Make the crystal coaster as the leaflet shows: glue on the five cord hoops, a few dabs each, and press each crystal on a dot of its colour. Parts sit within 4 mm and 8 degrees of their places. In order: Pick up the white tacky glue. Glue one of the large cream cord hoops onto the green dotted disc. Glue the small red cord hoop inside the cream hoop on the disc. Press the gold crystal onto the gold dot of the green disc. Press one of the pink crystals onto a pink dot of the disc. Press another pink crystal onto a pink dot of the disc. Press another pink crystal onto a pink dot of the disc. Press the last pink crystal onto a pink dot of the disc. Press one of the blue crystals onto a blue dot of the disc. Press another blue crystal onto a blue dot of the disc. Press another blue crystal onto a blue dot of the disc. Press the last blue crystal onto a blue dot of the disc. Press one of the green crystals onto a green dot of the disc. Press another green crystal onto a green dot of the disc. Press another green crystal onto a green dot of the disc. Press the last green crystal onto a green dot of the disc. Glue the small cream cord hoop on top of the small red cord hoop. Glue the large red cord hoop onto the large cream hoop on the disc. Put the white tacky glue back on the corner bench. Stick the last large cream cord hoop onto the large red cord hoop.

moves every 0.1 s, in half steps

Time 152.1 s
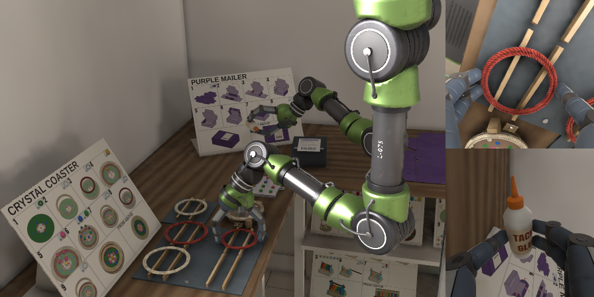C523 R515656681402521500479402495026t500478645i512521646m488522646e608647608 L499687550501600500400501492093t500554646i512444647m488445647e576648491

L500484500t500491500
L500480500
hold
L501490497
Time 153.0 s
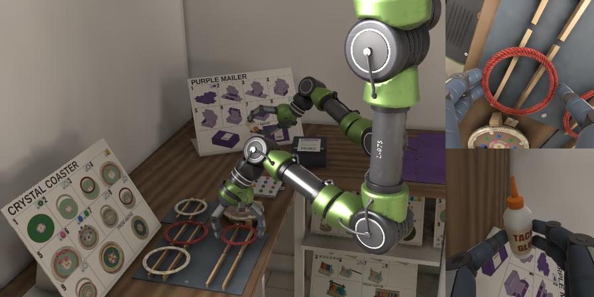C523 R515656681402521500479402495026t500478645i512521646m488522646e608647608 L499683550501600500400501492093t500555645i512445647m488445647e575648492

L513446586
L515468608498500501500
L519488620
L518496616
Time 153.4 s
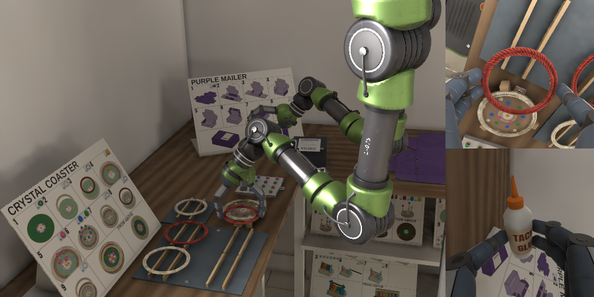C523 R515656681402521500479402495026t500478645i512521646m488522646e608647608 L501677567501600499400501492093t500555645i512445647m488445647e567647502

L517498600
L513498582
L509498549
L505498523
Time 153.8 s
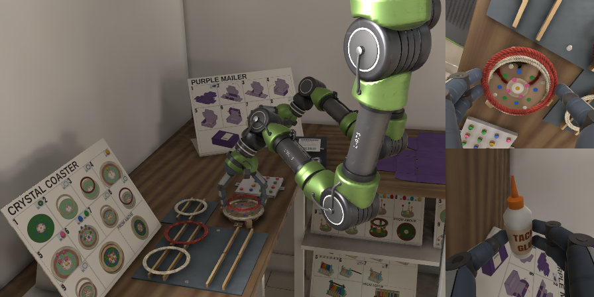C523 R515656681402521500479402495026t500478645i512521646m488522646e608647608 L503677582501600499400501492093t500555645i512445647m488445647e562646512

hold
L502500499
hold
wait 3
L501500496
